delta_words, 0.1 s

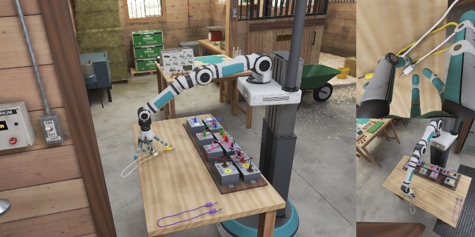R -231 870 1423, 0 100 0, -62 0 79, 36, tips 0 -26 146, 111 -36 131, 15 21 147, -15 21 147, -112 -36 130. Base. Camera 891, -2 42 91, 100 5 0

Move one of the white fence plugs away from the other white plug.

R down 13 tipaway 0 close 1t500500500i502499498m500500500r500500499l498499498 B500500500
